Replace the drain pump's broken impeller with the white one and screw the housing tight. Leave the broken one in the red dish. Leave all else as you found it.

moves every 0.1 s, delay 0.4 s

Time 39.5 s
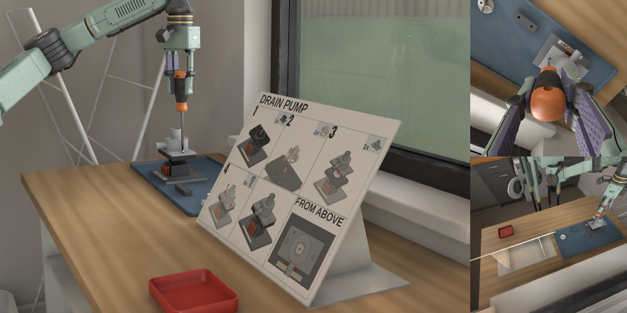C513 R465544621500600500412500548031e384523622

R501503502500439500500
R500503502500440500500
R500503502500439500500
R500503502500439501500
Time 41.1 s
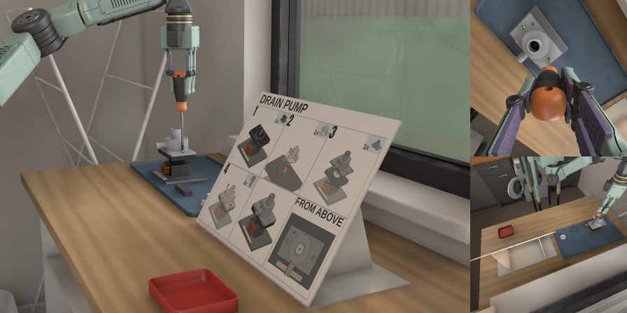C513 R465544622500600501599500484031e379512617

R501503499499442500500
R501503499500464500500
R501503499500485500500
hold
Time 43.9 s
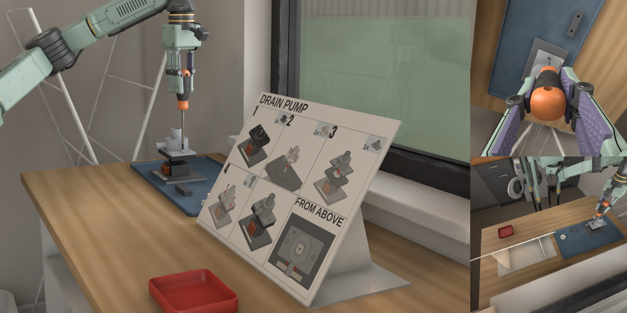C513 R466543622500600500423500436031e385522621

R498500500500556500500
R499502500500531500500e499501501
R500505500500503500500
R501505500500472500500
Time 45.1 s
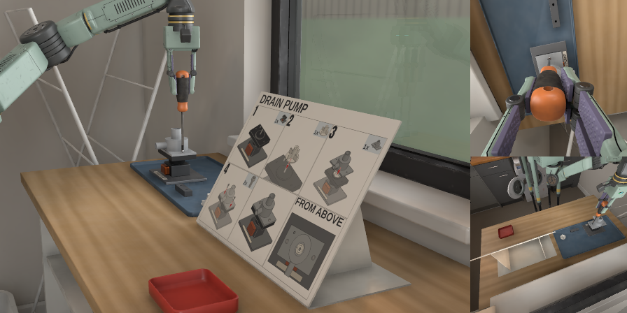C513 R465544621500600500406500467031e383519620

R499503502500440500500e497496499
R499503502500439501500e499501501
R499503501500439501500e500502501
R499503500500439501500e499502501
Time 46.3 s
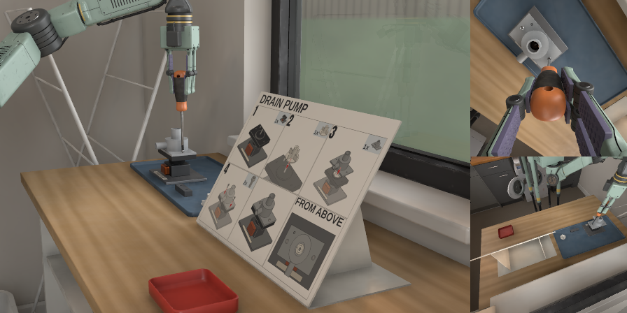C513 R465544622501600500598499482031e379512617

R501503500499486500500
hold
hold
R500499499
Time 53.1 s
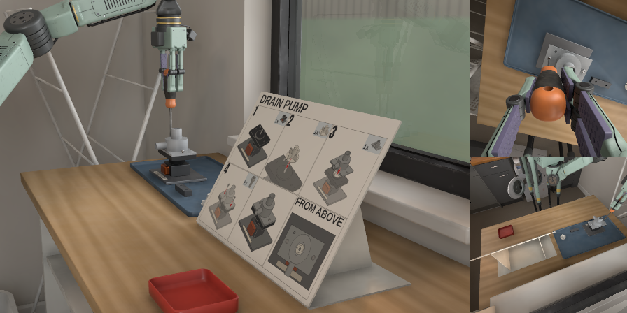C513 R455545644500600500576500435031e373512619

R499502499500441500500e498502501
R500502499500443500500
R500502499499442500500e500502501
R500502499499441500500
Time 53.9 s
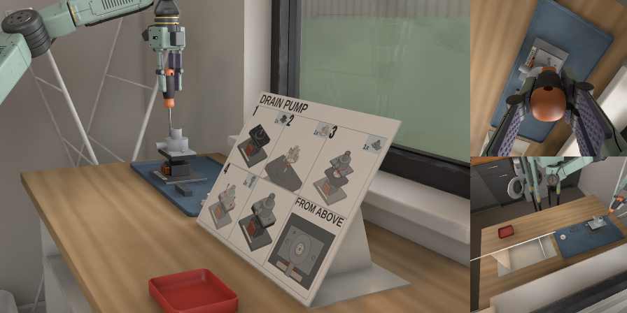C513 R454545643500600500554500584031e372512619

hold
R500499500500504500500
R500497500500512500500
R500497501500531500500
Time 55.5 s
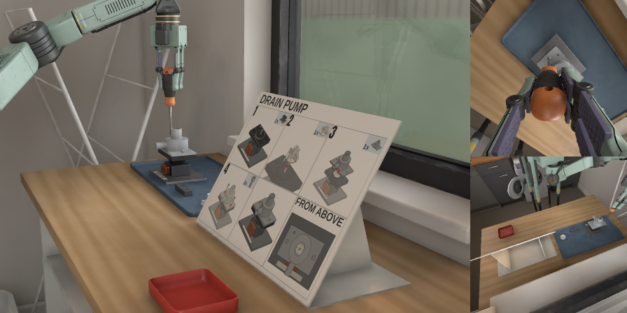C513 R455544644500600500591499458031e375519622

R501500499501559500500e502502500
R501500498500560500500
R500499498500560500500e499498499
R500500498500560500500
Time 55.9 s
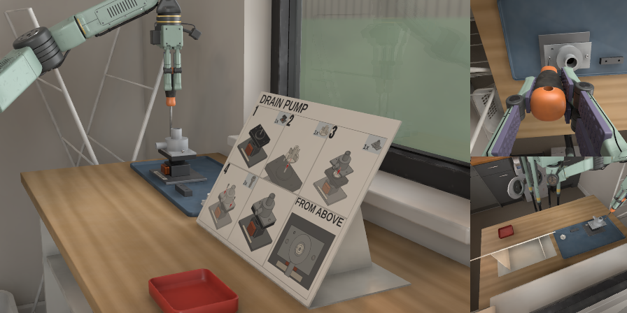C513 R456544644501600499526499403031e377522624

R500500499500561500500e499499500
R500500499500560500500
R499499499500560500500e499499500
R499500499500559500500
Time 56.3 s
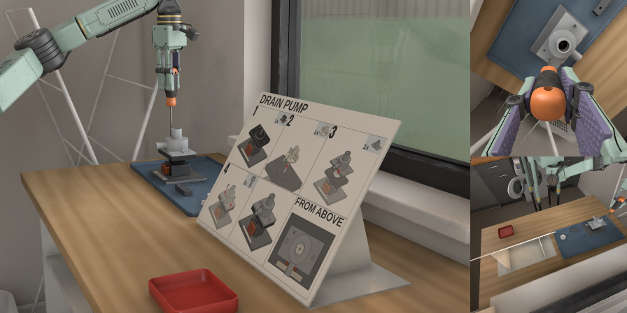C513 R456544643500600500442500418031e377523624

R499500499500556500500e497499499
R499503499500532500500
R500505500501502500500
R501504501500472500500
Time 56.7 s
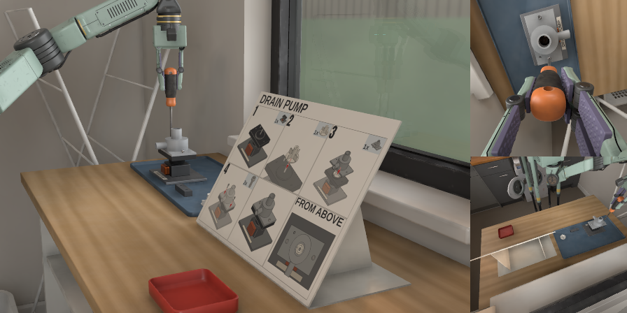C513 R456544643500600499402500481031e377523624

R501503501499451500500
R501503502500440500500
R501503502500438500500
R500503502500438500500
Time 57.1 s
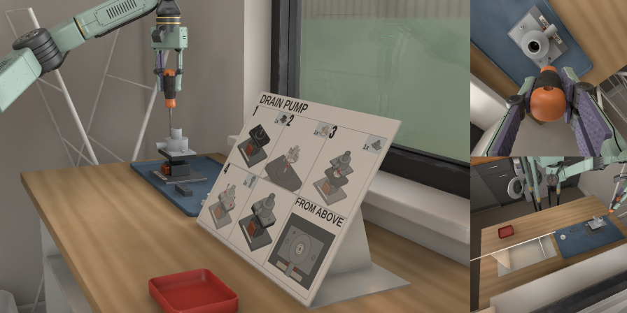C513 R455545642500600500404500528031e376523624

R500503502500439500500
R500503502500438500500
R500503502500440500500
R499503501500439500500
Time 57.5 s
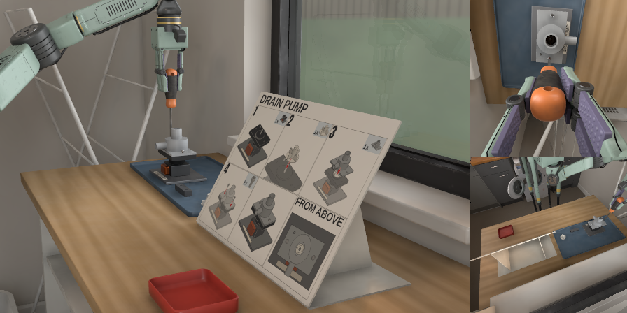C513 R456544643500600500417500444031e376520623

R499503501499439500500
R499503501499438500500
R499503500499439501500e498495497
R499503500499439501500e499498499
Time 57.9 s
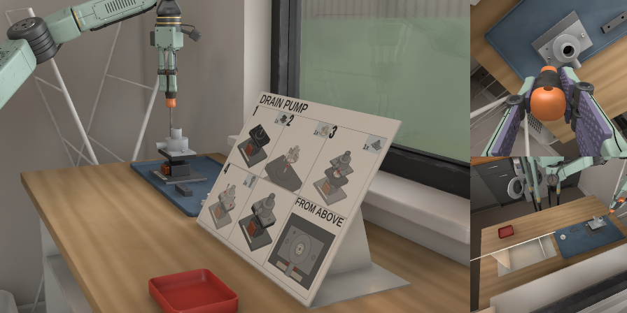C513 R456544643501600500490500400031e374516621

R499503499499440501500
R499503499499440500500e499501501
R500503499499438500500
R500503499499438500500e500504502
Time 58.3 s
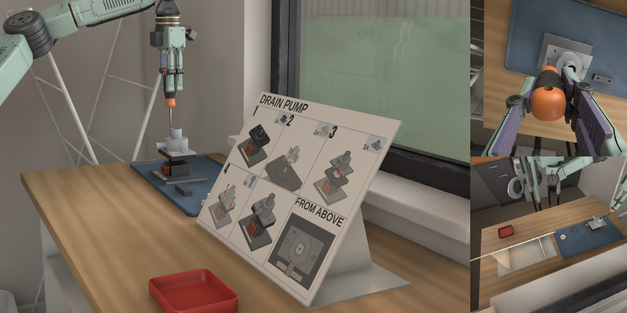C513 R455544644501600500571500430031e373513619

R500503499499438500500
R501503499499439500500e500504503
R501503499499439500500e500504503
R501503499499438500500
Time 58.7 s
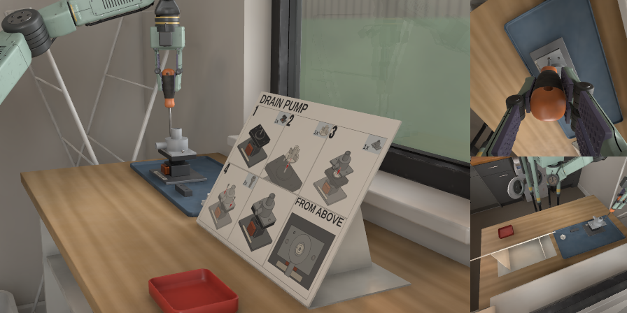C513 R455544644501600500600499498031e372512619

R501503499499443499500
R501503499499463499500
hold
R502503500500497500500
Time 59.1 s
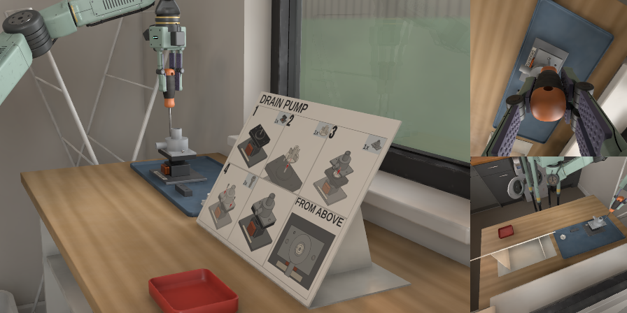C513 R455544643500600500556500583031e373512619

hold
R501502500
R500500501499504499500
R500497501499512499500
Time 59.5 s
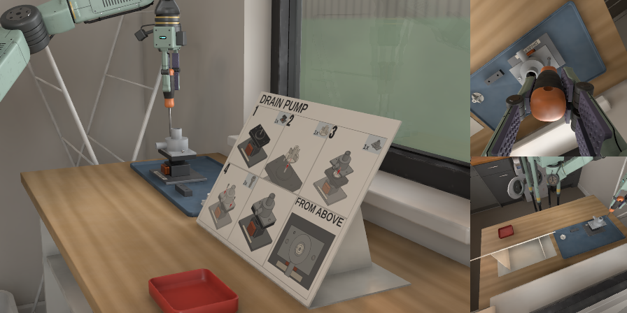C513 R455544643500600500516500599031e372510618

R500496501500531499500
R500498500500548499500
R499500501500558500500
R500500501501559500500
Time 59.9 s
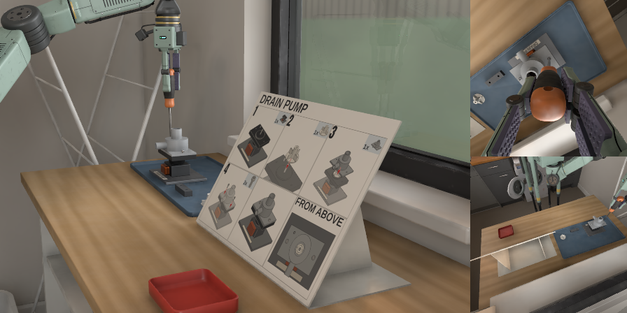C513 R455544643500600500521500598031e372510618

R501500501501559500500
R501500501501561500500
R501500501500561500500
R500500501500560500500
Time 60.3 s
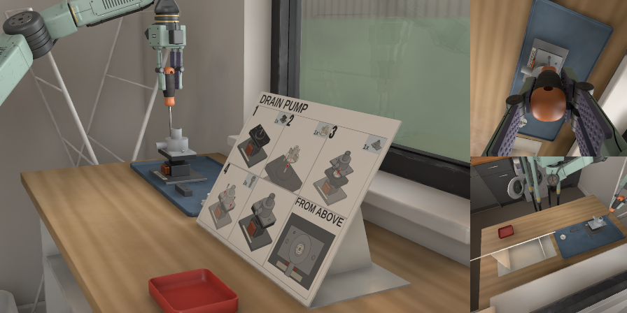C513 R455543643501600499572500569031e373513620

R501500501501559500500
R501500500501559500500
R502500499500561500500
R502500500500561500500
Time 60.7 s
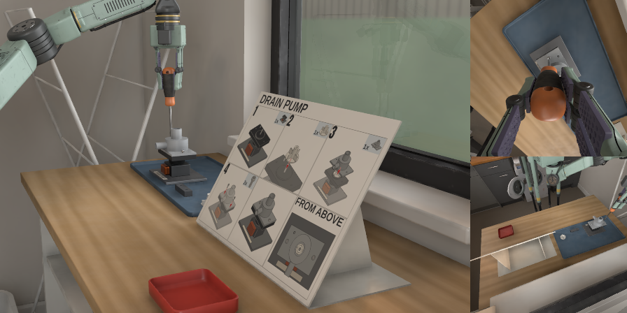C513 R455543644501600499599499488031e374517622

R501500500500560500500
R501500499501561500500
R501499499501560500500
R500500499500561500500e501501500
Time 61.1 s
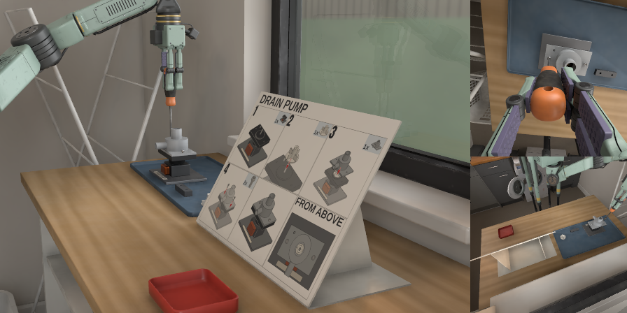C513 R456543644501600499547499412031e376520623

R500500499500559500500
R500499498500560500500e499498499
R500500498500561500500
R500500499500560500500e499498499
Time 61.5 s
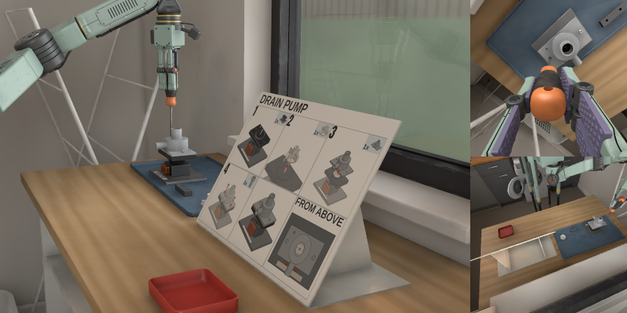C513 R456543644500600500461500408031e377523624

R499500499500561500500
R499500499501554500500e498499500
R500503500500531500500
R500505500500502500500
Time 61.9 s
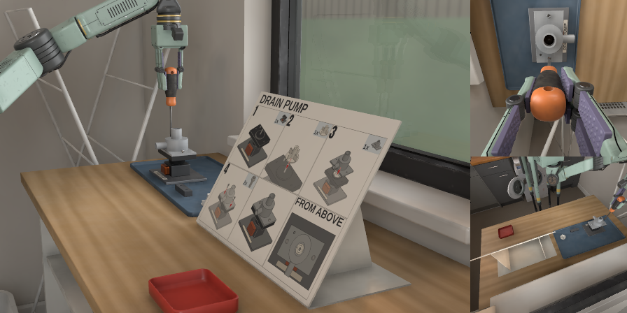C513 R456544643500600499404500472031e377523624

R500504500500472500500
R501503501500451500500
R501503502500441500500
R501503502500439500500
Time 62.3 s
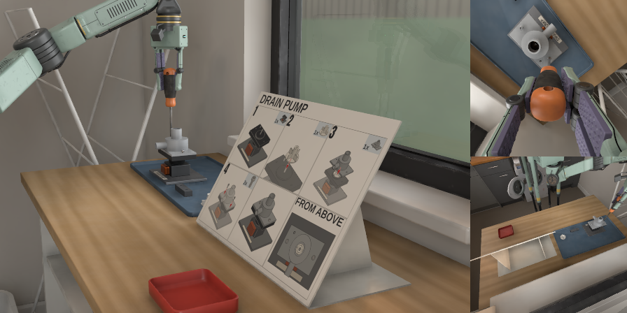C513 R455544643500600499405500530031e377523624

R500503502500439500500
R500503502500439500500
R500503502500439500500
R499503502500439500500
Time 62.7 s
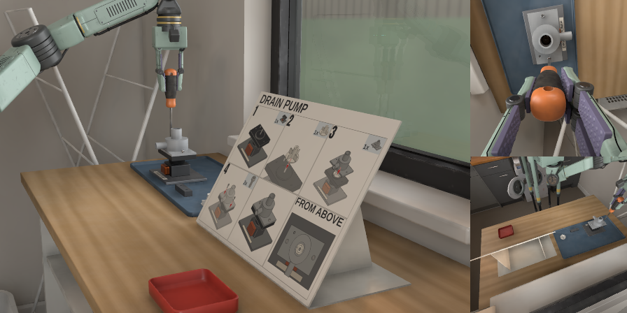C513 R456544643500600500404500473031e376521623

R499503501500440500500
R499503501500439500500
R499503501500438501500
R499503501499439500500
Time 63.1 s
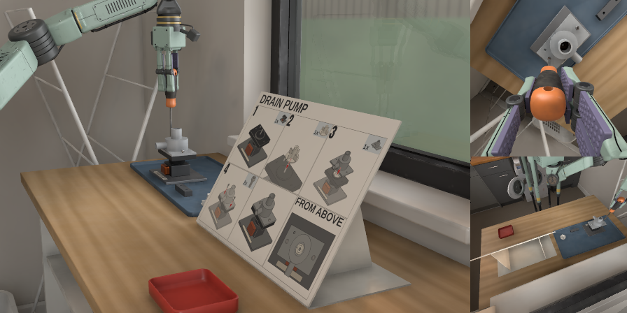C513 R456544643501600500469500405031e375517622

R499503500499438500500e497497499
R499503499499440500500e499501501
R500503499499440501500e501504502
R500503499499438500500
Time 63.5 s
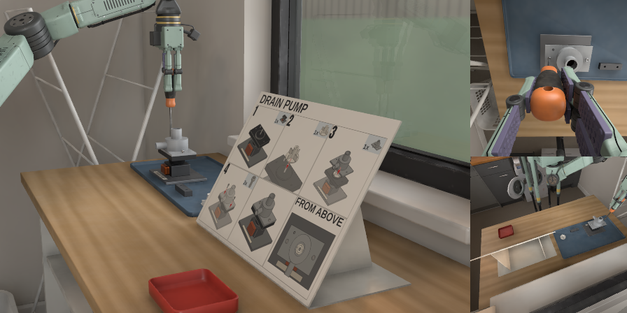C513 R455544644501600500554500416031e373513620

R500503499499439500500e499502502
R500503499499439500500
R501503499499439500500e500503502
R501503499499439500500e499503501
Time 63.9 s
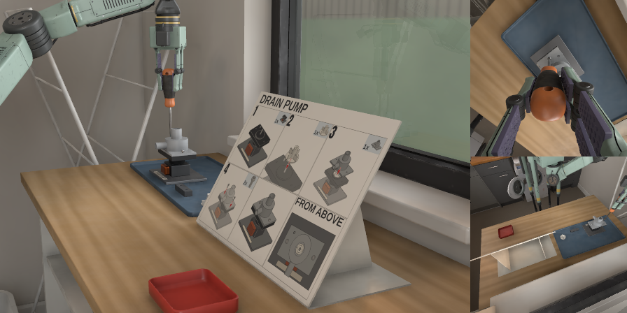C513 R455544644500600500599500488031e373512619

R501503499500439500500
R501503499500442499500
R501503499500463499500
hold
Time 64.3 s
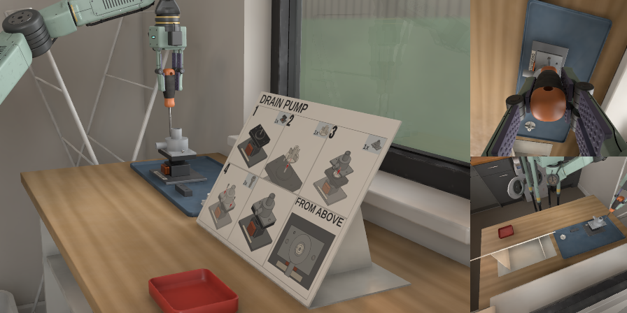C513 R455544643500600500573500568031e373512619

R501503501499497500500
hold
R501503500
R501502500
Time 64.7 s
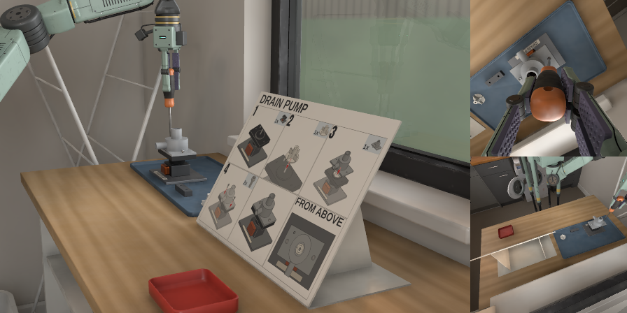C513 R455544643500600500518500598031e372509618

R501500500500504500500
R501497500500512499500
R500496500500530499500
R499497501500549499500
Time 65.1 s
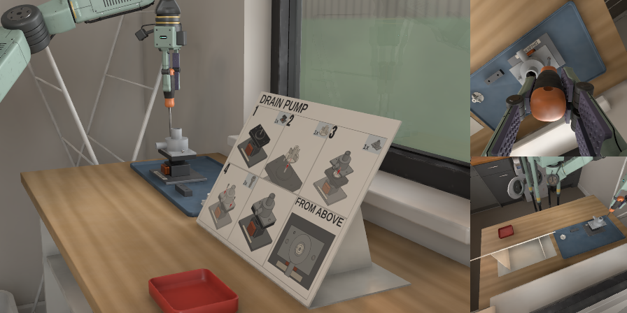C513 R455544643500600500516500599031e372509617

R498500502500558500500
R499500501500559500500
R501500501500560500500
R501500501501560500500
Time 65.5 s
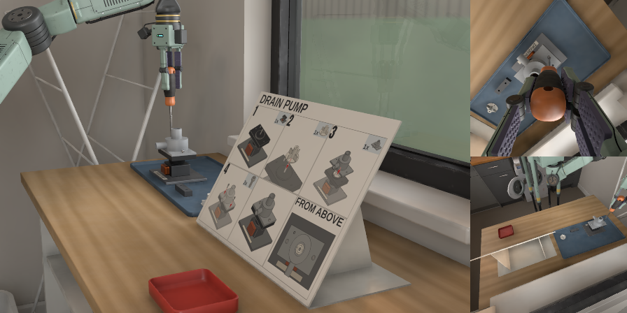C513 R455543643500600500537500593031e373510618

R501500501501559500500
R501500501501560500500
R501500501500560500500
R501500500500560500500
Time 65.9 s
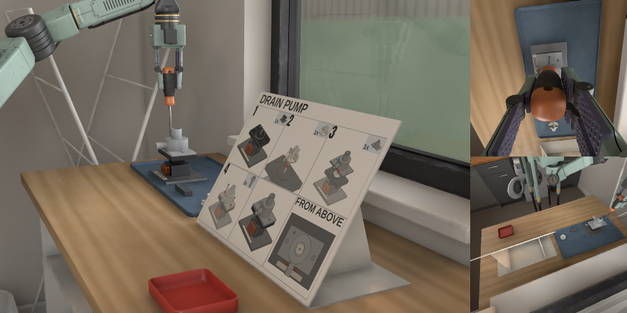C513 R455543643500600499597500522031e373515621

R501500500500560500500
R501500500501560500500
R501500499500560500500
R501500499500561500500
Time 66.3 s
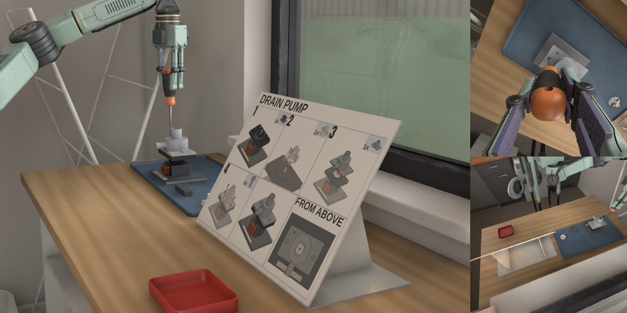C513 R455543644501600500579499439031e375519622

R501500499500560500500
R501500499501560500500e501500500
R501500498501559500500
R500499498500561500500e500498499
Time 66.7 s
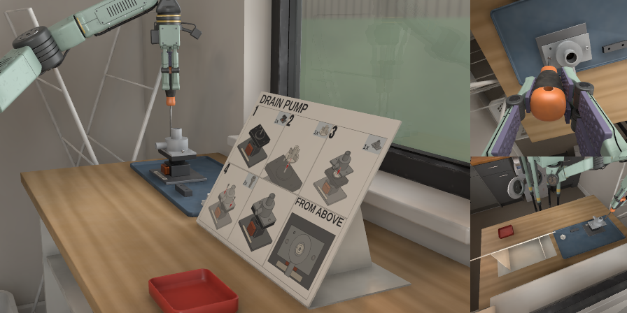C513 R455543644501600500515500401031e377522623

R500500499500561500500
R500500499500561500500e499498499
R499500499500560500500
R499500499500555500500e498499500
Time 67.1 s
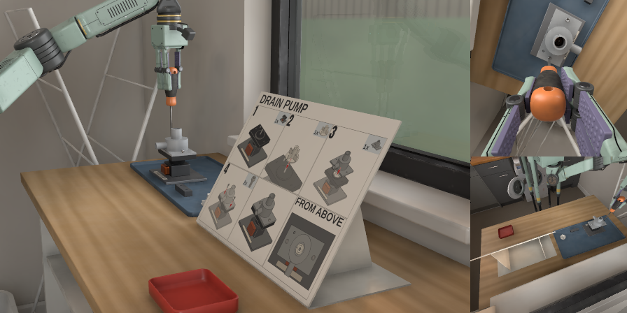C513 R456543643501600500426500433031e377523624

R499503500500532500500
R500505500500502500500
R501504500500472500500
R501503501500451500500
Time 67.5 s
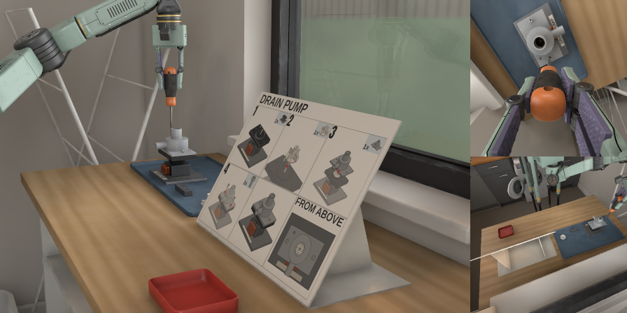C513 R456543643501600499401501514031e377523624

R501503502500442500500
R501503502500438500500
R500503502500439500500
R500503502500439500500
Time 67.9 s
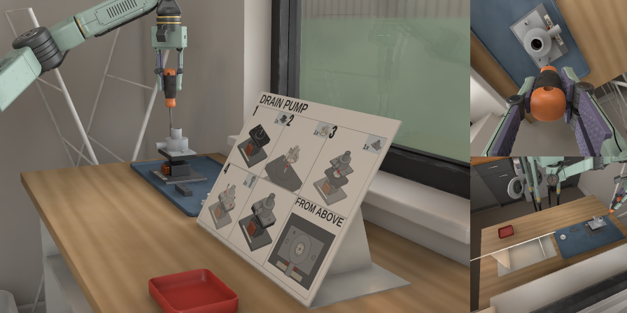C513 R456544643500600500401500514031e377522624

R500503502500440500500
R499503502500439500500
R499503501500438500500
R499503501500440500500
